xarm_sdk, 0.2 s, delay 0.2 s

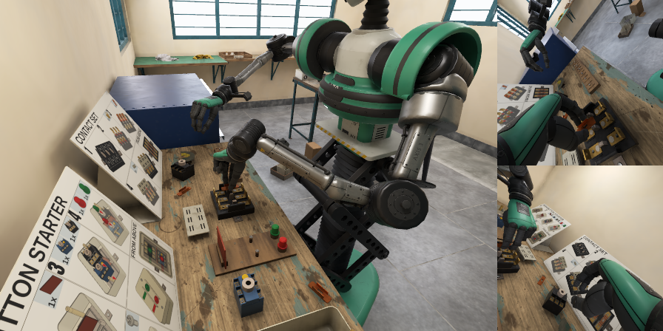R 471 -237 151, 44 32 -84, 68 49 54, 15, tips 15 32 124, 24 62 126, 6 61 125, -10 40 66, -21 40 59. L 440 22 77, 18 -1 -98, 3 100 0, 11, tips 15 -34 124, 24 -61 125, 6 -60 126, -10 -42 56, -22 -42 51. Base. Camera 607 627 504, -30 -81 -50, -94 33 2
right.set_servo_cartesian([471.3, -236.8, 150.8, 147.1, -0.2, 125.6])
right.set_gripper_position(130)
right.move_thumb(14.8, 32.0, 124.4)
right.move_index(23.6, 61.9, 125.6)
right.move_middle(6.3, 61.5, 125.4)
right.move_ring(-9.9, 40.2, 65.7)
right.move_little(-21.1, 39.5, 59.3)
left.set_servo_cartesian([440.4, 21.7, 76.9, -179.7, 10.4, 178.6])
left.set_gripper_position(100)
left.move_thumb(15.3, -33.9, 124.3)
left.move_index(23.6, -60.6, 125.0)
left.move_middle(6.3, -59.7, 125.5)
left.move_ring(-10.4, -42.2, 56.0)
left.move_little(-22.0, -41.6, 51.3)
base.move(0.0, 0.0, 0.0)

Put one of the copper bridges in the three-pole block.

right.set_servo_cartesian([471.2, -236.9, 150.7, 147.1, -0.2, 125.6])
right.move_thumb(14.7, 32.1, 124.4)
right.move_index(23.1, 61.6, 125.6)
right.move_middle(6.2, 61.1, 125.3)
right.move_ring(-9.9, 40.2, 65.6)
right.move_little(-21.6, 39.7, 59.3)
left.set_servo_cartesian([438.6, 22.1, 73.8, -178.9, 10.5, 177.2])
left.set_gripper_position(0)
left.move_thumb(16.1, -47.8, 119.7)
left.move_index(22.7, -54.1, 123.0)
left.move_middle(5.6, -52.2, 122.5)
left.move_ring(-10.6, -42.5, 55.7)
left.move_little(-21.3, -40.8, 51.9)
base.move(0.0, -0.1, 0.0)
